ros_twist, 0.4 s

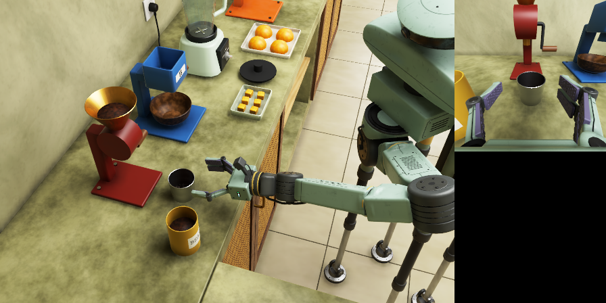R 692 -161 94, 69 -69 -22, -71 -71 0, 100. Camera 984 649 1076, -29 -64 -72, -90 44 -2

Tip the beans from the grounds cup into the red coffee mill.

twist: {linear: {x: 0.078, y: -0.082, z: -0.103}, angular: {x: 0.00, y: 0.00, z: 0.00}}
gripper: {position: 0.100}
